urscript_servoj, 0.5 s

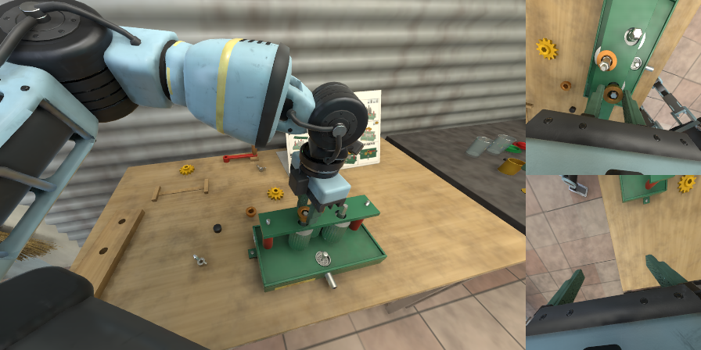R joints 2 135 38 93 129 -89 88, 490 -349 308, -1 -1 -100, 86 51 -1, 110. L joints 146 12 -106 98 -66 77 24, 457 3 171, 1 0 -100, -82 -57 0, 32. Torso joints 365. Base. Head 17 41. Camera 209 25 474, 72 22 -66, 29 -96 0
servoj([0.0289, 2.3601, 0.6683, 1.6224, 2.2445, -1.5609, 1.5326]) # right
rq_move(0) # right
servoj([2.5526, 0.2168, -1.8535, 1.7136, -1.1501, 1.3470, 0.4230]) # left
rq_move(180) # left
set_torso([0.365])
set_base([0.000, 0.000, 0.0000])
set_head([0.2988, 0.7195])

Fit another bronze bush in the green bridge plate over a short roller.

servoj([2.5389, 0.2157, -1.8627, 1.7194, -1.1652, 1.3336, 0.4289]) # left
rq_move(254) # left
